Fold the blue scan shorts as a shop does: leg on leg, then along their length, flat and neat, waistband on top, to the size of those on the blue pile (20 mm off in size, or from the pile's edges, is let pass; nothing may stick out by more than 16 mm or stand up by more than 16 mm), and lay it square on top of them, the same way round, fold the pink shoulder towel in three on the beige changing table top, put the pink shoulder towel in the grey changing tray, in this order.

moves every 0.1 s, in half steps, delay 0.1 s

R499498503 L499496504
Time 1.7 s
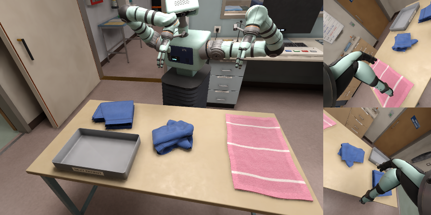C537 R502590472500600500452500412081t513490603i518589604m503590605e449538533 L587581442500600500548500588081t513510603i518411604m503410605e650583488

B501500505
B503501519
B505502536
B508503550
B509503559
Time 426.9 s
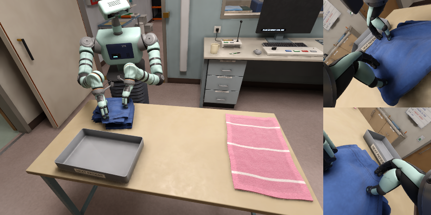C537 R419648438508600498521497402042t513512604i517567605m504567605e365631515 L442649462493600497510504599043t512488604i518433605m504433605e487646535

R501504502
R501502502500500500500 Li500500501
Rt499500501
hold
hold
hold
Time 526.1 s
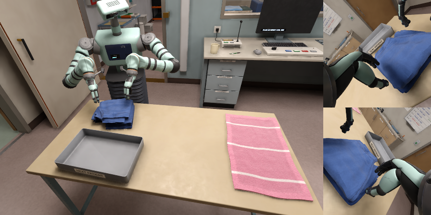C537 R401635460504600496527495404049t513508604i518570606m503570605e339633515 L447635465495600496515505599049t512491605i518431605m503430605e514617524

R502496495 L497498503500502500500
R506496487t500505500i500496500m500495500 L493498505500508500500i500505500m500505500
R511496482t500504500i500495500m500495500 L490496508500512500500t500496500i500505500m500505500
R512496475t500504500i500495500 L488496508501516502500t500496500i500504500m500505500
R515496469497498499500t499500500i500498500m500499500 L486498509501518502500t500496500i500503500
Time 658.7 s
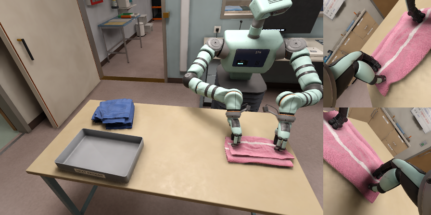C537 R578657390499600496491496400022t512520605i518554606m503556605e537619475 L622656381499600497529503596022t513478605i518444605m504445606e692627443

R501502502t500506500i500492499m500495500 L501502502t500493499i500505500m500506499
Rt501507500m500494500 Li500505500m500505500
Rt501502499i499493499m501494499 L501500502t500495500i500505500m500505500
Ri499493499m501493499 Lt500495500i500506500m500506500
Ri500493499m500498499 Lt500494499i500507499m500506499
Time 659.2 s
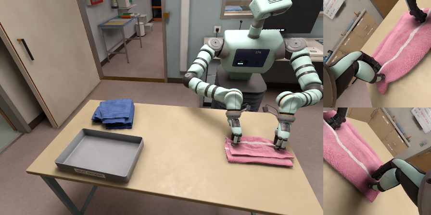C537 R578656390499600496491496400015t512522605i518547606m503552606e537619475 L622656381499600497529503596012t513474605i518448606m504450606e692627443

Ri500493498 Lt500497499i500507499m500507499
Rm500499500 L501500502i500508499m500507499
Rt502519495i498488495m500493498 Lm500502499
Rt504534486i497480489m501488495 L501500502i499507498
Rt506542477i497474483m501484492 Li499507498
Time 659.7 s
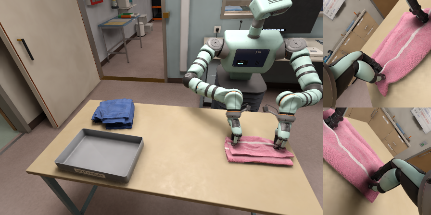C537 R578657389499600496491496400010t512522604i518541605m503549605e537619475 L622656381499600497529503596008t513475605i518454606m504454607e692627443

Rt506540477i497473483 L501498502t500488497i499508497m500506498
Ri497473482m501489494 Lt503472488i498518491m500511495
Rt506539476i496472481m501489494 Lt505459476i497526484m501516491
Rt506540475i496471480m502488494 Lt506456472i497528482m501516490
R499502503i495471480 L501500502t506457473m502515491
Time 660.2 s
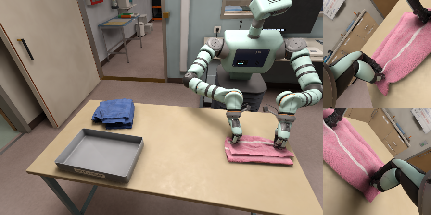C537 R578657389499600496491496400001t513528604i518541605m502541603e537619475 L622656381499600497529503596003t513473605i518458605m503457605e692627443

hold
Rt506541475m501488494 Lt506457473i497529482m501516491
hold
Rm501488493
Lt506456472i496530481m501516490
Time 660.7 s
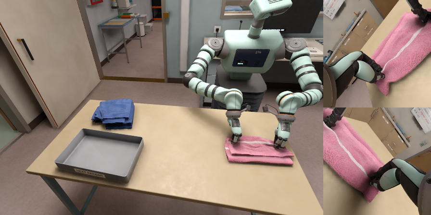C537 R578656389499600496491496400000t514528604i518541605m504541604e537619475 L622656381499600497529503596002t513473605i518458605m504458605e692627443

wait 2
Rm501488493 Lt506455472m501517490
R501502502
L501498502
R499500503 L501496502t506454471
R498496501 L500494500i495530480
R498492501m502488493 L500490500
R498488501 L502486499
